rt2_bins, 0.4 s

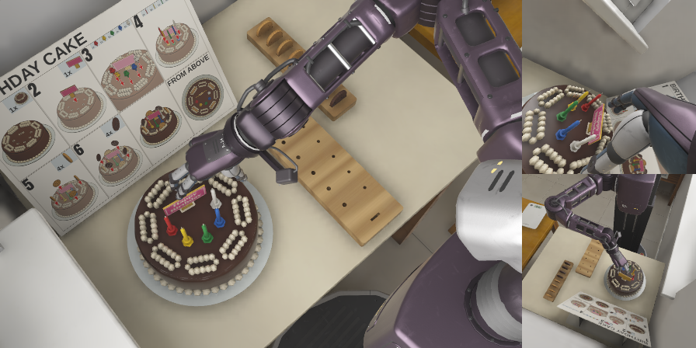R 430 35 191, 6 5 -100, 51 86 7, 81, tips 13 -11 103, 20 89 104, 5 89 106, -8 34 55, -18 33 50. Base. Camera 140 213 991, 28 -28 -92, -72 -70 -1

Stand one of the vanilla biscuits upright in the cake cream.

0 143 106 137 128 128 120 85 128 143 129 128 112 129 128 115 128 128 128 128 128 128 128 128 128 128
